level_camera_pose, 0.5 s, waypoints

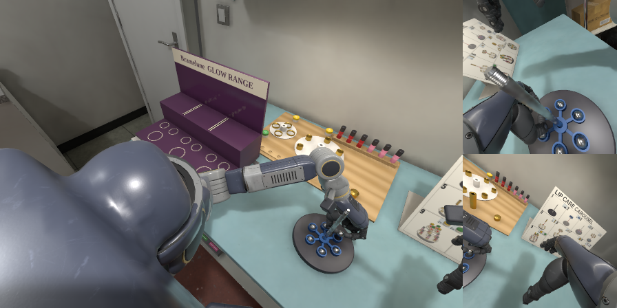R 418 411 111, 0 100 0, 77 0 63, 96, tips 15 -12 123, 21 106 124, 4 106 125, -13 107 122, -28 104 102. L 311 568 230, -8 98 -16, -90 0 44, 5, tips 18 -32 107, 18 -59 108, 6 -44 64, -10 -42 58, -21 -41 52. Base. Head 51 46. Camera 605, 0 72 70, 100 0 0
R605603278500600500577500563096t500500500i500500500m500500500r500500500l500500500 L578642308492598484410500544005t500500500i500500500m500500500r500500500l500500500 B500500500 E500500

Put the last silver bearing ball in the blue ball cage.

L577644307492598484410500544000t500497498i501505497m500500501l500500501 B500500501
